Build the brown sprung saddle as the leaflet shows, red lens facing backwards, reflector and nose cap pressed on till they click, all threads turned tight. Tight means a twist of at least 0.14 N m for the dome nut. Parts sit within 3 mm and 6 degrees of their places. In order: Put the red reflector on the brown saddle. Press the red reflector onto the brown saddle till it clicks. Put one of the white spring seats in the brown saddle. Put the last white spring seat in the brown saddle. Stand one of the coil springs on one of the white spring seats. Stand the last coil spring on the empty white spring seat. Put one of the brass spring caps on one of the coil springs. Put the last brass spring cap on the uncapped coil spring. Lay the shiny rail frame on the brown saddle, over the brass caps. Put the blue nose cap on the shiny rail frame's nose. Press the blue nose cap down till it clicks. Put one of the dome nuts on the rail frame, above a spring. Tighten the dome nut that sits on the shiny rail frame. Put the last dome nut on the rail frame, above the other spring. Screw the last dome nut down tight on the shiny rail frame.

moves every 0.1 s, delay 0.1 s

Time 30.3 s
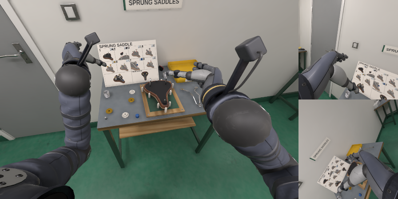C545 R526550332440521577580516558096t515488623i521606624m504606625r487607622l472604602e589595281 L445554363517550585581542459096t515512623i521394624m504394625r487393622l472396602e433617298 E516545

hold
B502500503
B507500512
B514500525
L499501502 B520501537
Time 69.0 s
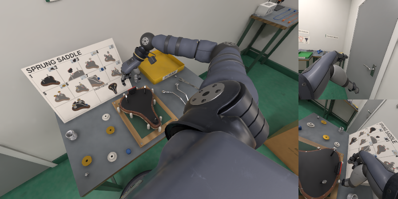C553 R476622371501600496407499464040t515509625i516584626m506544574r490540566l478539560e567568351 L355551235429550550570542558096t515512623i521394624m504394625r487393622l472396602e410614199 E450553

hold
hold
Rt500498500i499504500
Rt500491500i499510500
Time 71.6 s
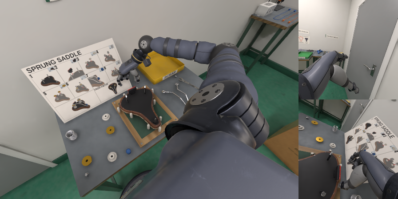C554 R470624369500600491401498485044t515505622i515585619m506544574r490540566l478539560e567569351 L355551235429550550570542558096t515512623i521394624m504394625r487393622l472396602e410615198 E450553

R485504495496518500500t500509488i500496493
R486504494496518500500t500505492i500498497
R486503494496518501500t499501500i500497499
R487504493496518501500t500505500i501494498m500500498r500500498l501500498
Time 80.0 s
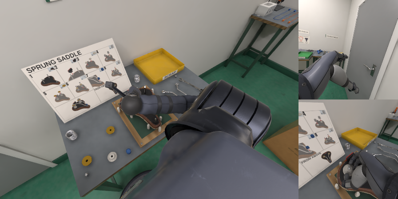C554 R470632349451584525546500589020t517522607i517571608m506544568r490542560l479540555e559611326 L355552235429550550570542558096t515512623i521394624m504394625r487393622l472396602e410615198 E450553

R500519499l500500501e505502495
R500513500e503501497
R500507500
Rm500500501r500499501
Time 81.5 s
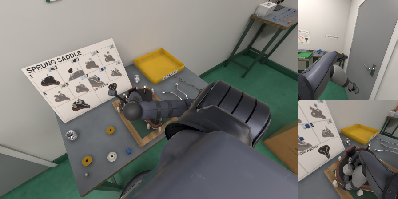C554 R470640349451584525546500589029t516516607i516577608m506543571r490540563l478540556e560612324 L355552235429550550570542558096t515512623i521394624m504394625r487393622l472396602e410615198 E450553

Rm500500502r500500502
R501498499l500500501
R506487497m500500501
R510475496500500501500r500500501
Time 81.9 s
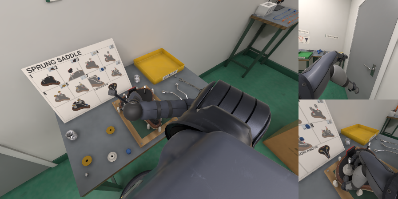C554 R471637349451584525546500589029t516516607i516578608m506543574r490540565l478540558e561611325 L355552235429550550570542558096t515512623i521394624m504394625r487393622l472396602e410615198 E450553

R506467500501499502500l501499501
R497466507502497503500e499490514
R484471520503494507500
R473479531504491510500
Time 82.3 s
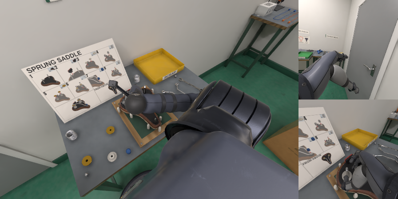C553 R469624352445580525542500591029t516516607i516578608m506543574r490540566l479539559e561607330 L355552235429550550570542558096t515512623i521394624m504394625r487393622l472396602e410615199 E450553

R470480535505490511500
R472478533504490511500e499487514
R478480526503492509500e499489512
R484485518502495507500e498493508
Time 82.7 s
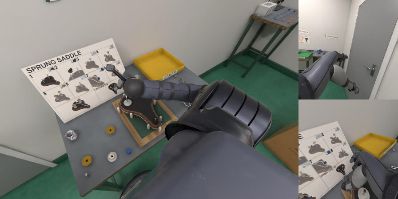C554 R457614365431569521529500596029t516516607i516578608m506543574r490540566l479539559e560602335 L355551235429550550570542558096t515512623i521394624m504394625r487393622l472396602e410615198 E450553

R491492509501497504500
hold
hold
hold
B496500500
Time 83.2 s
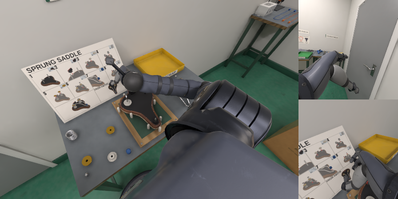C554 R454612368428567519526500596029t516516607i516578608m506543574r490540566l479539559e560601336 L355551235429550550570542558096t515512623i521394624m504394625r487393622l472396602e410614199 E450553

B484500500
B468500499
B455500498
B449500497
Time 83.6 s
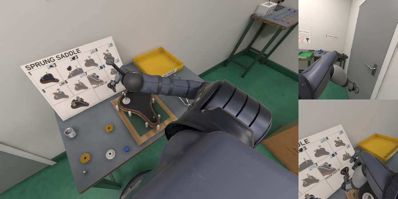C554 R455613367428567519526501596029t516516607i516578608m506543574r490540566l479539559e564601333 L356552235429550549570542557096t515512623i521394624m504394625r487393622l472396602e413614196 E450553

B450500497
B457501497
B470501498
B486500500
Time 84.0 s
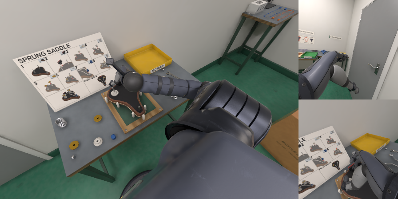C553 R454612368428566519526500596029t516516607i516578608m506543574r490540566l479539559e560601336 L355551235429549550570542558096t515512623i521394624m504394625r487393622l472396602e410615199 E450553

hold
hold
hold
hold
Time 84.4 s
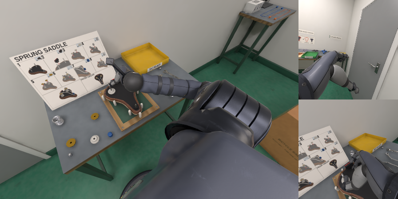C554 R455613368428567519526501596029t516516607i516578608m506543574r490540566l479539559e561601335 L355552235429550550570542558096t515512623i521394624m504394625r487393622l472396602e411614198 E450553

hold
hold
hold
R495506487500493498500
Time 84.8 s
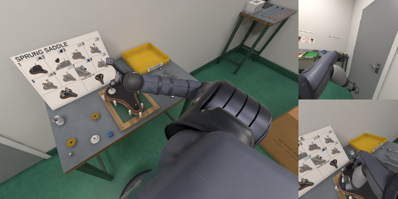C553 R454612368428567519526500596029t516516607i516578608m506543574r490540566l479539559e560601336 L355551235429550550570542558096t515512623i521394624m504394625r487393622l472396602e410614199 E450553

R492510473501486496500
R491513466502483495500
R490513465502482495500
R489514465501482495500e503496502
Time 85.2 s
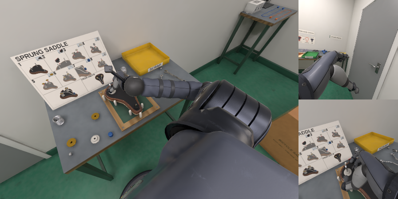C553 R451617356429571506507498600029t516516607i516578608m506543574r490540566l479539559e562601335 L355551235429550550570542558096t515512623i521394624m504394625r487393622l472396602e410614199 E450553

R489514465501482495500e500497503
R489513465501482495500e498500502
R489513464501482495500e496502501
R489514464501482495500e494502501
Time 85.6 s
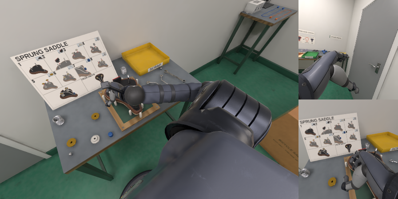C554 R447623340436576489480496598029t516516607i516578608m506543574r490540566l479539559e561601336 L355551235429550550570542558096t515512623i521394624m504394625r487393622l472396602e410614198 E450553

R489514464501482495500e492503501
R488514465501482495500e489504502
R488514464501481495500
R489514464501482495500
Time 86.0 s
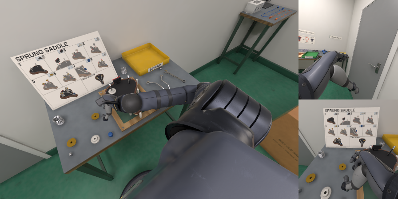C554 R442630324446581475454497589029t516516607i516578608m506543574r490540566l479539559e556603336 L355552235429550550570542558096t515512623i521394624m504394625r487393622l472396602e410615198 E450553

R489514465501482496500
R489518468501484496500
R489521473501487497500
R491523481500493498500
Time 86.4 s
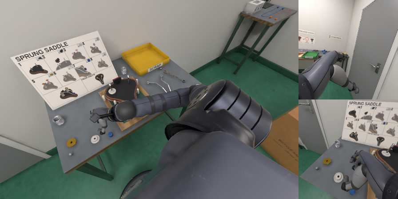C553 R438637309460584464433499574029t516516607i516578608m506543574r490540566l479539559e549607335 L355552235429550550570542558096t515512623i521394624m504394625r487393622l472396602e410615198 E450553

R494521489500497499500
R497513495
hold
hold
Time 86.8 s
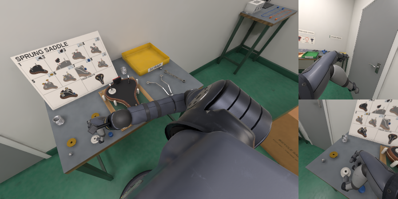C553 R435644304462585463429500571029t516516607i516578608m506543574r490540566l479539559e547610332 L355552235429550550570542558096t515512623i521394624m504394625r487393622l472396602e410615198 E450553

hold
hold
R497512498e497503498
R495523495
R495522495
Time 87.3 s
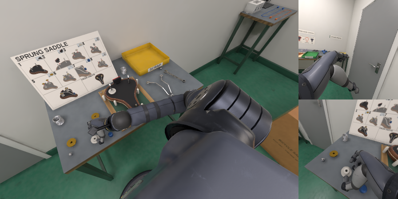C554 R434649303462585463430500571029t516516607i516578608m506543574r490540566l479539559e546611331 L355551235429550550570542558096t515512623i521394624m504394625r487393622l472396602e410614199 E450553

R497516497
R499508499
R500503500
hold
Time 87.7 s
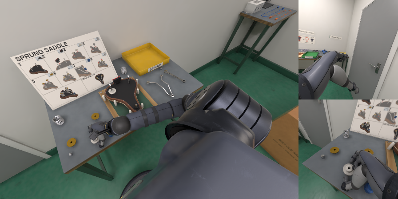C553 R433653303462585463430500571029t516516607i516578608m506543574r490540566l479539559e546613329 L355551235429550550570542558096t515512623i521394624m504394625r487393622l472396602e410614199 E450553

Rt500503500i500496500
Rt500505500i500495500
Ri500495500
Rt500504500i500495500
Rt499500500i500499500
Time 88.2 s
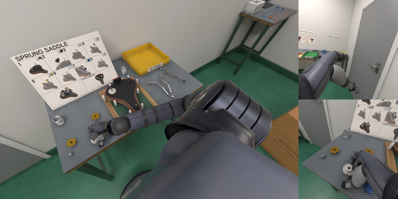C553 R433653303462585463430500571023t517520607i516573608m506543574r490540566l479539559e546613329 L355551235429550550570542558096t515512623i521394624m504394625r487393622l472396602e410614199 E450553

Rt500502499i501497499m500500498r500500498l500500499
R500500500t500503499m500500497r500500497l500500497
R500494500t500504499i501496499m500500497
R500487500m500500497r500500497l501500497
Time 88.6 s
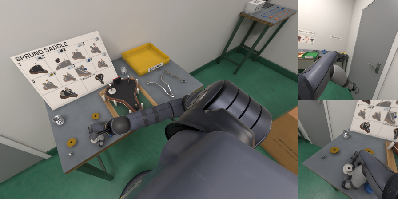C554 R434652303462585463430500571022t516521606i517572608m506543571r490540564l479539557e546613329 L355551235429550550570542558096t515512623i521394624m504394625r487393622l472396602e410614199 E450553

R500481500m500500497r500500497
R500479500m500500497l500501498
R500486500r500501498
R500495500
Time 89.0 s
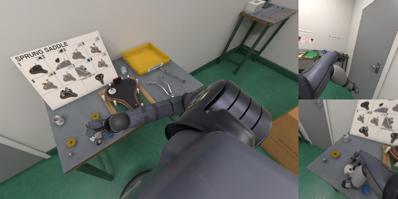C553 R434645303462585463430500571021t516521607i517571608m506544568r490540561l479540555e545611331 L355551235429550550570542558096t515512623i521394624m504394625r487393622l472396602e410614199 E450553

hold
hold
R507494515499506499500e507493506
R514488531499512499500e514488509
R518484542499516499500e519485510
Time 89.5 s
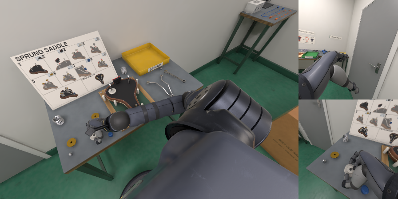C553 R436643307461585464434501575021t516522607i517571608m506544568r490541560l478540554e548609333 L355552235429550550570542558096t515512623i521394624m504394625r487393622l472396602e410615199 E450553

R520484546498517498500e519484510
R521483548498518498500e518483511
R521483548498518498500e517482510
R520482547498518498500e515482510
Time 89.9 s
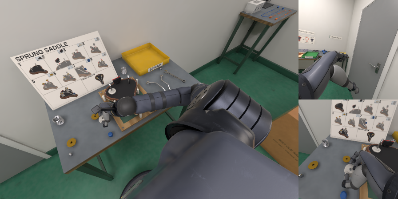C554 R444636327455585473456505590020t516522607i517571608m506544568r490541560l478540554e556601338 L355551235429550550570542558096t515512623i521394624m504394625r487393622l472396602e410614199 E450553

R520482547498518498500e513482510
R520483548499519498500e511482510
R520483548499519498500
R520482548499518498500
